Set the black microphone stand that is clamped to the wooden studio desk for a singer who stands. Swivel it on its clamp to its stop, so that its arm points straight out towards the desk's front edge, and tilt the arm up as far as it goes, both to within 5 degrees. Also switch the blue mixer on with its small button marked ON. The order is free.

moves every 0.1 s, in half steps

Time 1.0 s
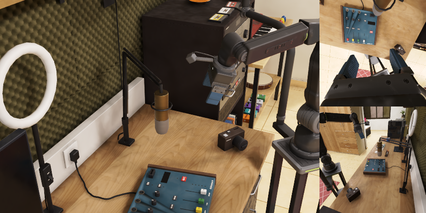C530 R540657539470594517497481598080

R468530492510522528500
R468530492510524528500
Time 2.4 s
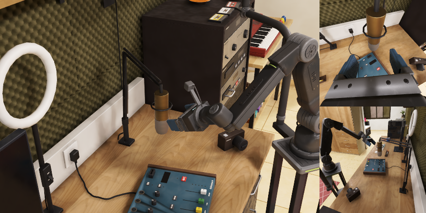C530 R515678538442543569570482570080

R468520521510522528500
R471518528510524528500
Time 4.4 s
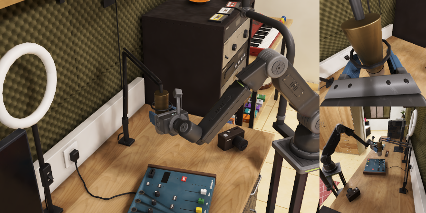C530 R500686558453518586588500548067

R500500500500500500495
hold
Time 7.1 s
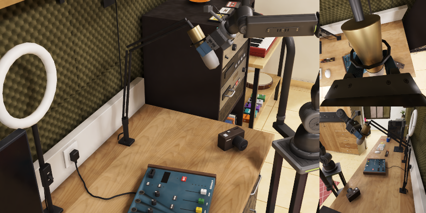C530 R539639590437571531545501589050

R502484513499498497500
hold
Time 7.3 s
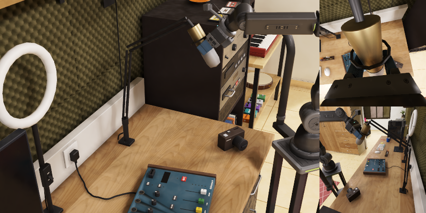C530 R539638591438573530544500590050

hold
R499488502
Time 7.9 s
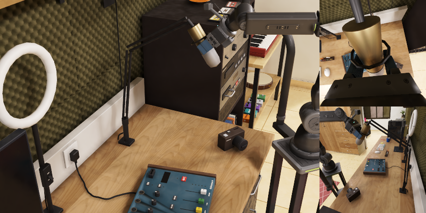C530 R539638591437571530544500590051

hold
hold
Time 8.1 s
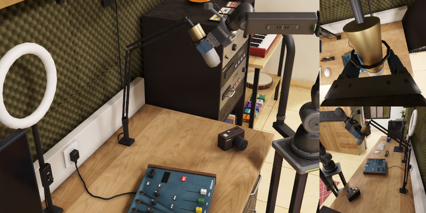C530 R539638591437571531544500590074

hold
hold
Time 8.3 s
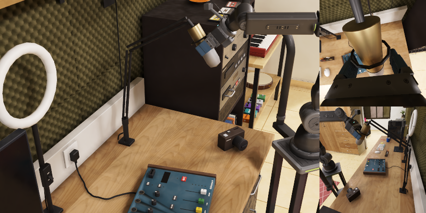C530 R539638591437571531544500590080

hold
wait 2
R513494493
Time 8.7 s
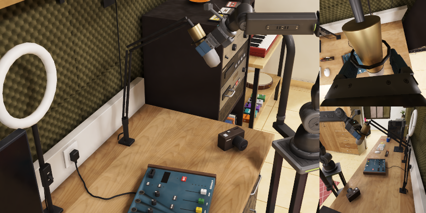C530 R539638591437572531544500590080

R528486486
R548474474499500497500
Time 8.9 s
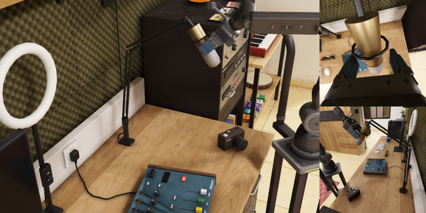C530 R543636589437572531544500590080

R559470459497498494500
R546484434495498488500
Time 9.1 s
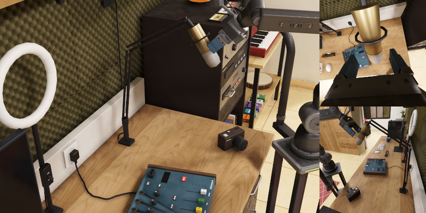C530 R550633584439574529543500590080

R519508415495496484460
R484540416494496483460
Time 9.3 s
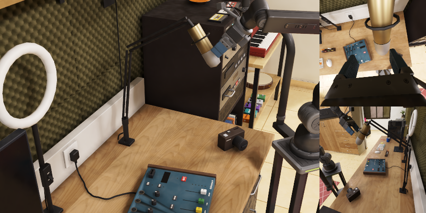C530 R551633577442577528542499591080

R456566430494496483460
R439584448494496483500
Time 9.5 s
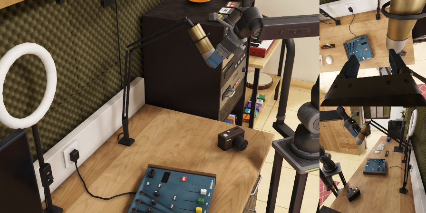C530 R545642568448582525541498591072

R437590461494494483460
R435592469493494484460
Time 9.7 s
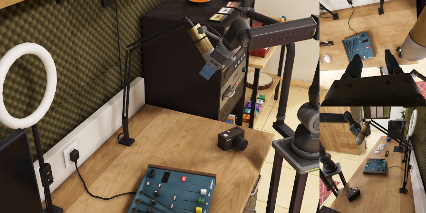C530 R540650565452585523539498592059

R434590471493496484460
R435590473493496484460
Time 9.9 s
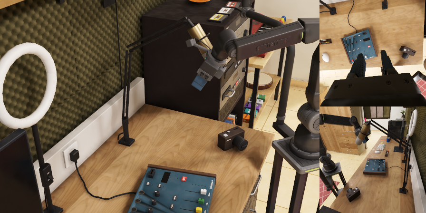C530 R531662561458589519538498593036

R436592476494494483460
R435592478495494484500
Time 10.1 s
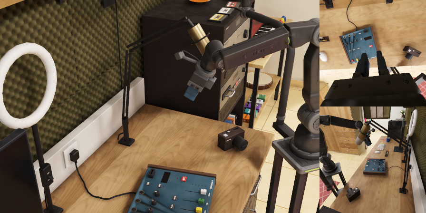C530 R524672559463592516535498593018

R435592478494496485500
R437592477493496484500
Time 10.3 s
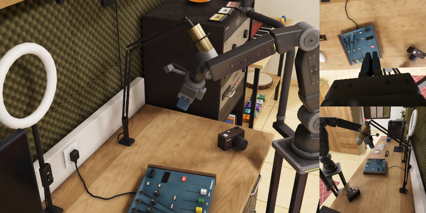C530 R517681556468594514534498594000

R439592478493496484500
R438592480493496484500
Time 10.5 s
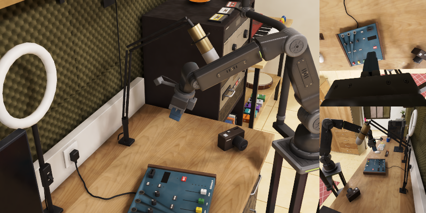C530 R512689555472595511533498594000

R440594481494496485500
R442596482495496484500
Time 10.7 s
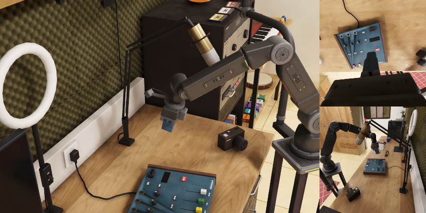C530 R504702552479597509531498595000

R444596481494496483500
R446598482493494484500
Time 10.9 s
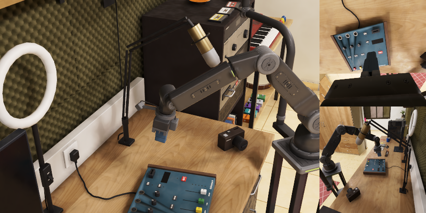C530 R498712550486599506529499596000

R448598483494494485500
R451600485494496485500
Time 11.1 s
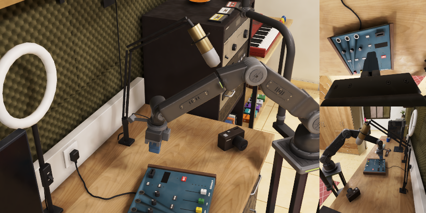C530 R493723548491600504527499596000

R455602487494496485500
R463602489495496488500
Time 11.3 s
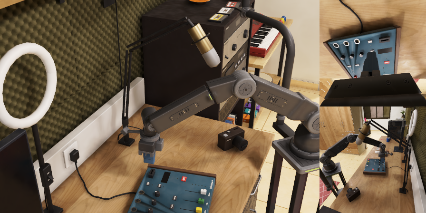C530 R488734547497600502526499597000

R471598491496498491500
R481578494
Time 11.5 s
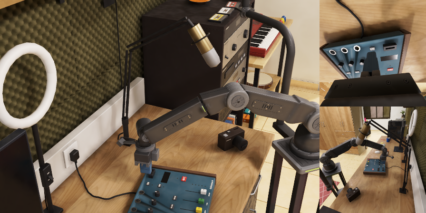C530 R486741546500600501525500597000

R490554497
R496526498
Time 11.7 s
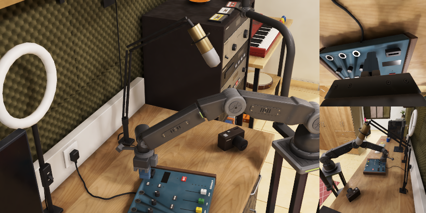C530 R485748546500600500526500597000

hold
R500500500
hold
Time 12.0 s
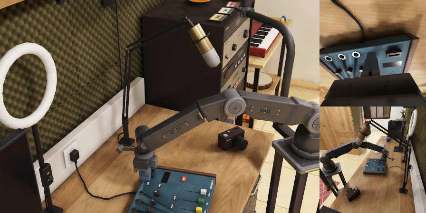C530 R485749546500600500525500597000

hold
R503510499
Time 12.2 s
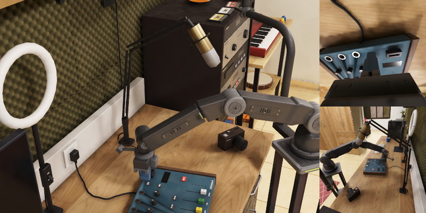C530 R485749546500600500525500597000

R508522498
R508528498
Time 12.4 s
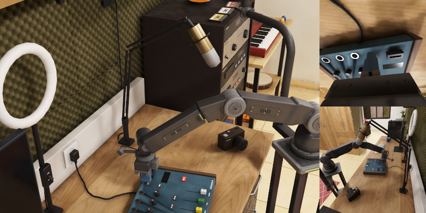C530 R486751546500600500526500597000

R505526498
R503522499
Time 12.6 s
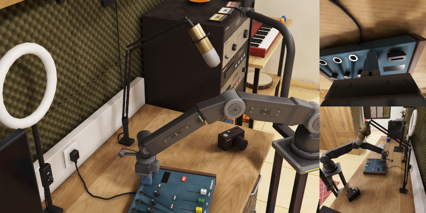C530 R486754545500600500526500597000

R503516499
hold
R501508498
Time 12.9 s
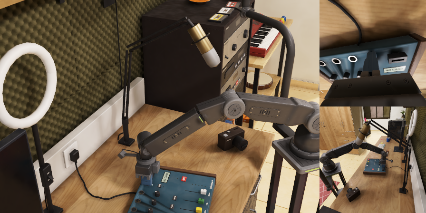C530 R486755545500600500525500597000

hold
hold
R501488498498500499540
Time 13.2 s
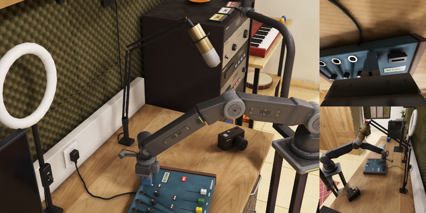C530 R486755545500600500525500597000

R501464498498500499540
R500428500500500500540
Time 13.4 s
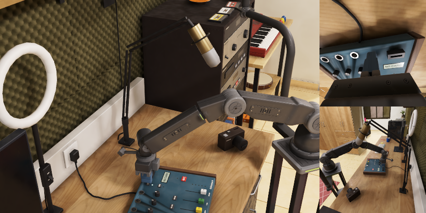C530 R487752545500600500525500597000

R499402502500500500540
R499392502500500500540
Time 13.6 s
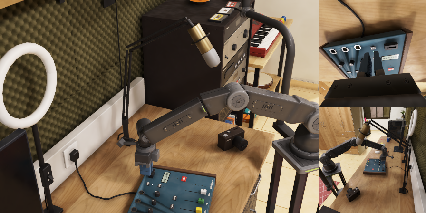C530 R486739545500600500525500597015

R499396502500500500540
R500416500500500500540
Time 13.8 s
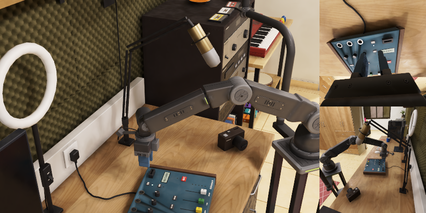C530 R486730545500600500525500597028

R500442500500500500540
R500470500500500500540
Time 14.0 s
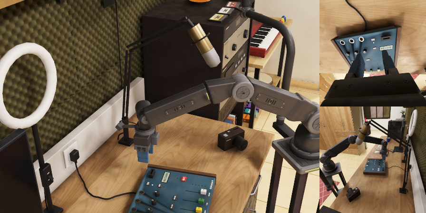C530 R486723545500600500525500597051

R500490500500500500540
R500500500500500500539
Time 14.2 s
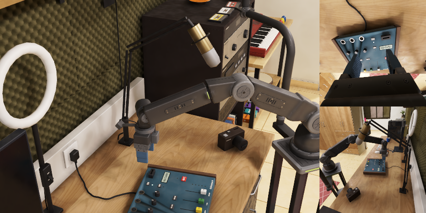C530 R486722545500600500525500597069

hold
R500500500
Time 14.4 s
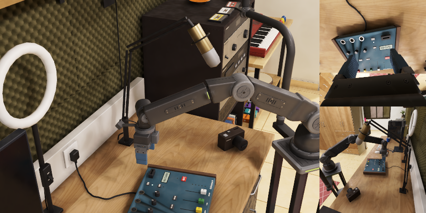C530 R486722545500600500525500597087

hold
hold
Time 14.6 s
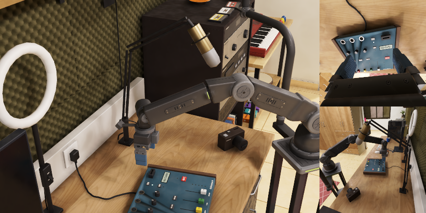C530 R487722545500600500525500597094

hold
hold
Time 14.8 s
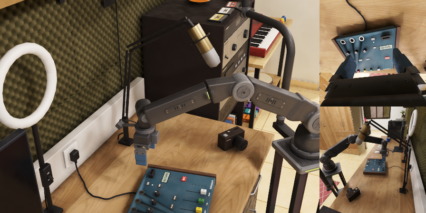C530 R486722545500600500525500597094

hold
hold
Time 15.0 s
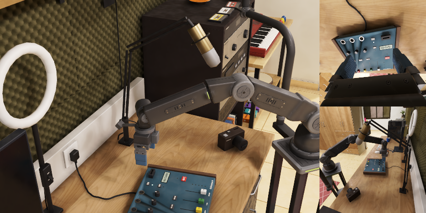C530 R486722545500600500525500597094

hold
hold
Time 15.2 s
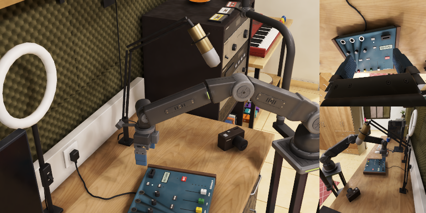C530 R486722545500600500525500597094

done
